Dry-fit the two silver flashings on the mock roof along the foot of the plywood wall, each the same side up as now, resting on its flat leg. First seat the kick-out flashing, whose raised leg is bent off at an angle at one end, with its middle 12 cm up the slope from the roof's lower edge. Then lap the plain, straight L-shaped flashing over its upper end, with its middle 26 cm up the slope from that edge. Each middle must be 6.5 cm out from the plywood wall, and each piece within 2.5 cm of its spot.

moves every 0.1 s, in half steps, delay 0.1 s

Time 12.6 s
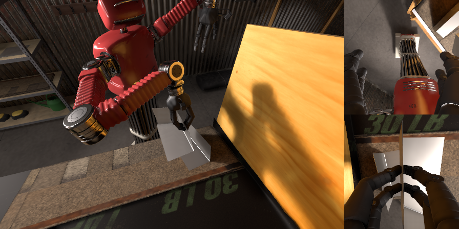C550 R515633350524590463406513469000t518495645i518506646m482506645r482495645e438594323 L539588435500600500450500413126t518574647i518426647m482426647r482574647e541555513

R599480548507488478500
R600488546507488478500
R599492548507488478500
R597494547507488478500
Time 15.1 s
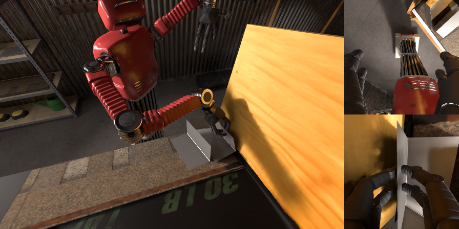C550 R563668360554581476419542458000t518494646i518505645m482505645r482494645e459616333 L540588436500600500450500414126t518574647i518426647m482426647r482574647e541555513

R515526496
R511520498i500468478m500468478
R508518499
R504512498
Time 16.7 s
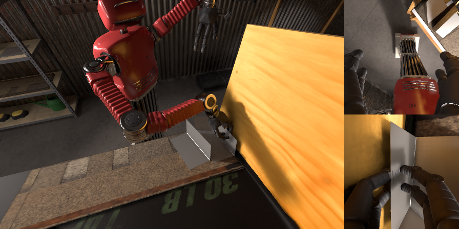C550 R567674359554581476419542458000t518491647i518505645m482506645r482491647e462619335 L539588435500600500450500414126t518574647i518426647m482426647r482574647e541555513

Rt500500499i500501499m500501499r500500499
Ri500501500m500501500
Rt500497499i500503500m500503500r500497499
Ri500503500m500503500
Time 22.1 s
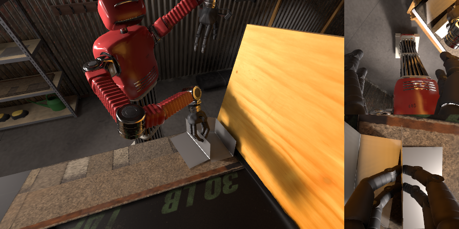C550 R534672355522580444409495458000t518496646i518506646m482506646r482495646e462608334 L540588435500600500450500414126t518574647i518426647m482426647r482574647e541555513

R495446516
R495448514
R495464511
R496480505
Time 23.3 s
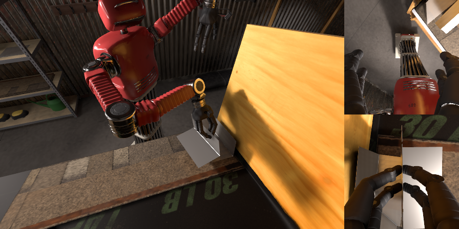C550 R544656346536579450411513456000t518496646i518506646m482506646r482495646e455601330 L539588435500600500450500414126t518574647i518426647m482426647r482574647e541555513

R561466423511494468500
R560478425511494471500
R563490437509494474500
R562512456506496482500
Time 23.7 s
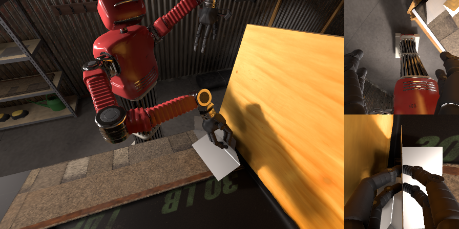C550 R558652331553573458418533454000t518496646i518506646m482506646r482495646e450605327 L539588435500600500450500414126t518574647i518426647m482426647r482574647e541554513

R555528479503498490500
R548538496501498496500
R540540502
R536540502
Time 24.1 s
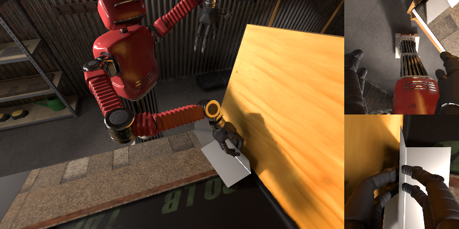C550 R568658328557571459420537453000t518495646i518506645m482506646r482495646e454609329 L540588435500600500450500414126t518574647i518426647m482426647r482574647e541554513

R529530501i500468478
R522520501
R518514503
R513510502
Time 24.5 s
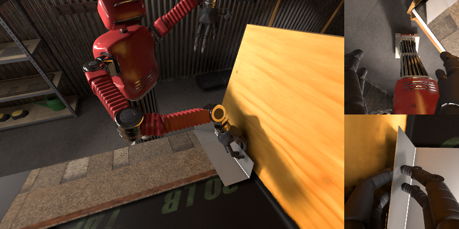C550 R574664328556572459419537453000t518493647i518505645m482506645r482494647e461612333 L539588435500600500450500414126t518574647i518426647m482426647r482574647e541554513

R509506502t500526483i500469479m500467477r500535474
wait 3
Rt500514493i500483492m500482491r500520490
Rt500501500i500499500m500499500r500501500
Rt500499500i500501500m500501500r500499500
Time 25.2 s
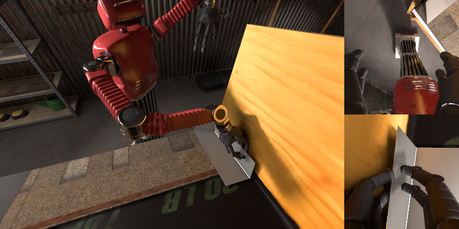C550 R575665328556572459419536453000t518493647i518505645m482506645r482494647e463613335 L539588436500600500450500414126t518574647i518426647m482426647r482574647e541554513

R500502500
Rt500500499i500501500m500501500r500500499
Rt500500499i500501500m500501500r500499499
Rt500497499i500504500m500504500r500496500
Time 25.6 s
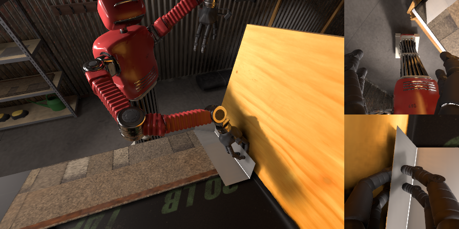C550 R575665328557571459420538453001t518491647i518507645m482508645r482492647e462614334 L539588435500600500450500414126t518574647i518426647m482426647r482574647e541554513

Rt500496499i500504500r500495500
Ri500504500m500504500
Rt500496500i500501500m500501500r500496500
R504488505i500499500m500498500r500496501
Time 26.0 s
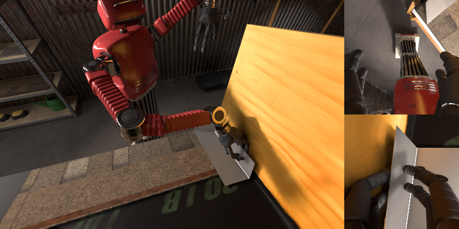C550 R575666328557571459420538453006t518489646i518511645m482512645r482490646e461614334 L539588435500600500450500414126t518574647i518426647m482426647r482574647e541554513

R503476510t500496501r500496501
R502464514
R503458517r500496501
R501450518e502470501
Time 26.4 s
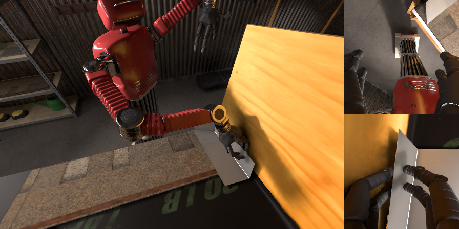C550 R574662329557571459420538453007t518487646i518510645m482510645r482489646e461612334 L539588435500600500450500414126t518574647i518426647m482426647r482574647e541554513

R500440520
R488436523t500493501i500505501m500505501r500490502
R468438531t500489500i500509501m500509501r500485501
R441442533t500486500i500512501m500512501r500481501
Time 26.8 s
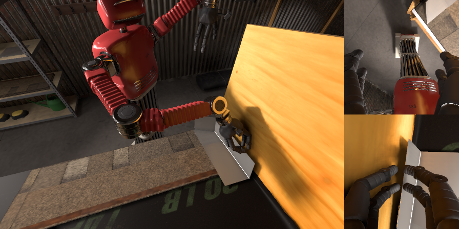C550 R573651332558571459420538453012t518483647i518511646m482512646r482486647e459605332 L539588435500600500450500414126t518574647i518426647m482426647r482574647e542554513

R419448532t500491499i500513500m500513500r500486499
R412454532t500493499i500513500m500513500
R420460531t500494500i500512500m500512500r500494500
R434468526r500497500
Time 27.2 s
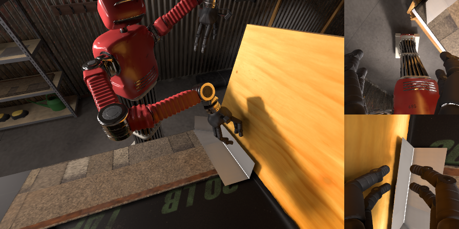C550 R557642339558571459420538453039t518471646i518526646m482526646r482470646e448601326 L539588435500600500450500414126t518574647i518426647m482426647r482574647e542554513

R451476519i500505500m500505500
R470484510
hold
R496496502
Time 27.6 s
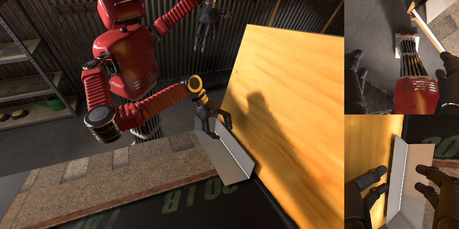C550 R548638342558571459420538453049t518467647i518532646m482533646r482467647e444599324 L539588435500600500450500414126t518574647i518426647m482426647r482574647e542554513

hold
hold
hold
hold
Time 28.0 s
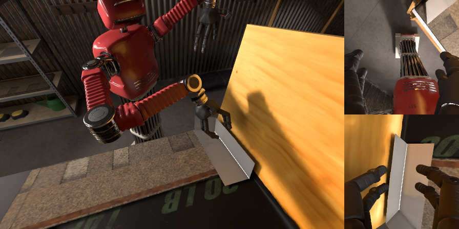C550 R549638342557571459420538453049t518467647i518533646m482533646r482467647e444599324 L539588435500600500450500414126t518574647i518426647m482426647r482574647e541554513

hold
hold
hold
hold
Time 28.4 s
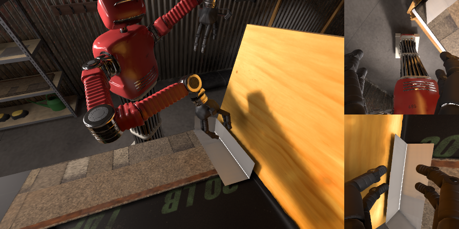C550 R548638342557571459420538453049t518467647i518533646m482533646r482467647e444599324 L539588435500600500450500414126t518574647i518426647m482426647r482574647e541554513

hold
hold
hold
hold
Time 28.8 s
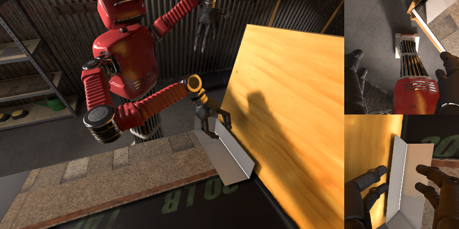C550 R548638342557571459420538453049t518467647i518533646m482533646r482467647e444599324 L539588435500600500450500414126t518574647i518426647m482426647r482574647e541554513

done
